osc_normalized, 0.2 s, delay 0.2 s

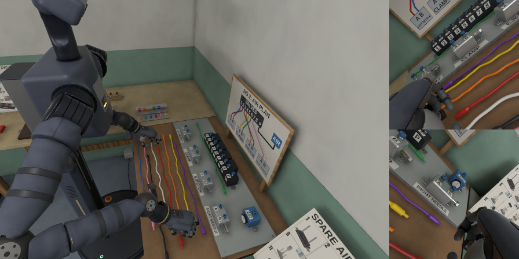R 374 -426 81, 9 -20 -98, 100 0 9, 9, tips 17 30 106, 18 65 107, 6 43 74, -10 40 66, -21 39 59. L 282 77 57, 7 2 -100, -99 -8 -7, 11, tips 18 -29 107, 17 -65 108, 7 -44 74, -10 -40 66, -21 -39 60. Base. Camera 304 -762 843, 19 75 -63, 98 -21 4

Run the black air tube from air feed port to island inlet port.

[-0.153, -0.087, -0.074, -0.080, 0.000, 0.039, 0.79, 0.000, 0.000, 0.000, 0.000, 0.000, 0.000, 0.000, 0.000, 0.000, 0.000, 0.000, 0.000, 0.000, 0.000, 0.000, -0.052, -0.065, -0.025, 0.015, -0.001, 0.002, 0.78, 0.000, 0.000, 0.000, 0.000, 0.000, 0.000, 0.000, 0.000, 0.000, 0.000, 0.000, 0.000, 0.000, 0.000, 0.000, 0.000, 0.000, 0.000]
